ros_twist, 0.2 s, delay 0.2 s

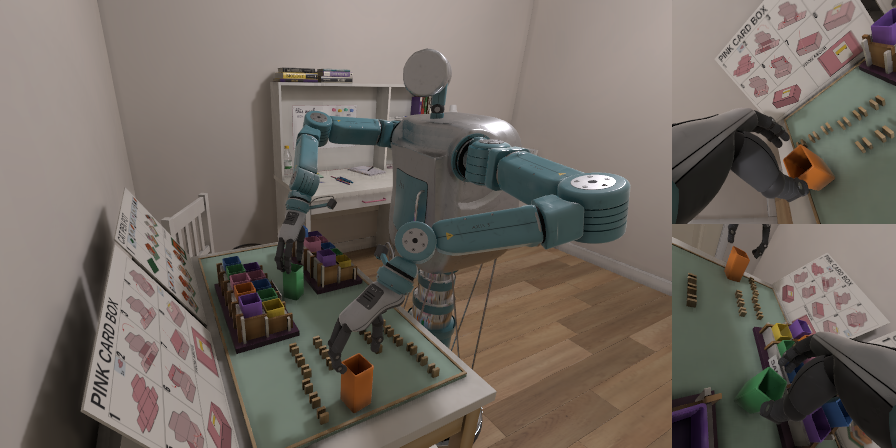R 514 85 113, 0 0 -100, 63 78 0, 58, tips 15 11 124, 24 84 126, 6 83 126. L 465 472 119, 0 0 -100, -95 -32 0, 63, tips 15 -8 124, 24 -86 126, 7 -86 126. Base. Camera 651 943 564, -27 -89 -37, -96 28 2

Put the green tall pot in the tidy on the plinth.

right_twist: {linear: {x: 0.000, y: 0.001, z: -0.011}, angular: {x: 0.00, y: 0.00, z: 0.00}}
right_gripper: {position: 0.044}
right_thumb: {thumb_x: 0.000, thumb_y: 0.012, thumb_z: 0.000}
right_index: {index_x: 0.000, index_y: -0.008, index_z: 0.000}
right_middle: {middle_x: 0.000, middle_y: -0.018, middle_z: 0.000}
left_twist: {linear: {x: 0.000, y: 0.000, z: 0.000}, angular: {x: 0.00, y: 0.00, z: 0.00}}
left_gripper: {position: 0.063}
left_thumb: {thumb_x: 0.000, thumb_y: 0.000, thumb_z: 0.000}
left_index: {index_x: 0.000, index_y: 0.000, index_z: 0.000}
left_middle: {middle_x: 0.000, middle_y: 0.000, middle_z: 0.000}
cmd_vel: {linear: {x: 0.000, y: 0.000}, angular: {z: 0.00}}
